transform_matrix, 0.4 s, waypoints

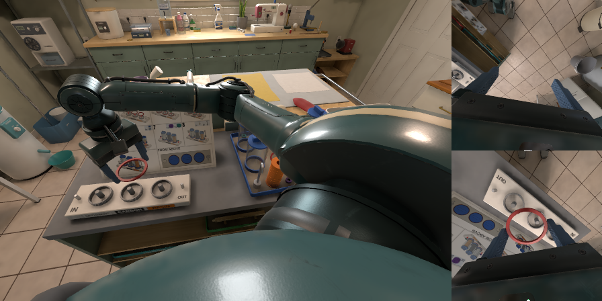R 473 -77 1043, -1 0 -100, -21 98 0, 81. L 330 419 1206, 0 0 -100, 0 100 0, 110. Base. Head -45 46. Camera 87 -57 1403, 49 -49 -72, -71 -71 0
right matrix: -0.977 -0.212 -0.008 0.473 -0.212 0.977 -0.003 -0.077 0.008 -0.001 -1.000 1.043; gripper: 0.081
left matrix: -1.000 -0.002 0.001 0.330 -0.002 1.000 0.001 0.419 -0.001 0.001 -1.000 1.206; gripper: 0.110
base: 0.000 0.000 0.000
head: -0.784 0.798

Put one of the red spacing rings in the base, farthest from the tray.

right matrix: -0.977 -0.214 -0.001 0.541 -0.214 0.977 0.005 -0.001 0.000 0.005 -1.000 1.028; gripper: 0.076
left matrix: -1.000 -0.002 0.001 0.330 -0.002 1.000 0.000 0.419 -0.001 0.000 -1.000 1.206
head: -0.782 0.798
